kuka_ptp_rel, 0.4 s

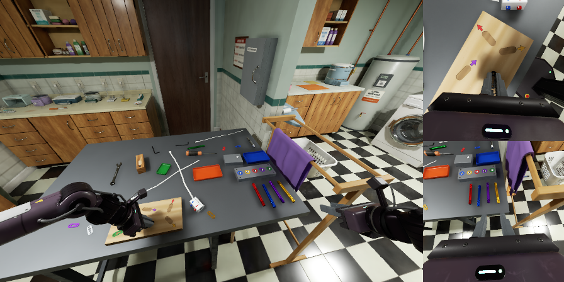R joints 44 120 -60 138 -25 -3 -79, 419 -359 1031, 65 17 -74, 26 -97 0, 30. L joints 17 87 -39 124 -51 -7 -110, 390 277 883, 26 -30 -92, -76 -65 0, 8. Torso joints 747. Base. Camera 140 6 1475, 81 6 -58, 8 -100 0

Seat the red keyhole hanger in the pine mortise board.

R: PTP_REL {A1 0.08, A2 0.28, A3 -0.20, A4 0.15, A5 0.22, A6 0.08, A7 -0.07}
L: PTP_REL {A1 1.43, A2 18.36, A3 -2.51, A4 7.57, A5 16.98, A6 5.86, A7 15.10}
L: GRIP(29.8)
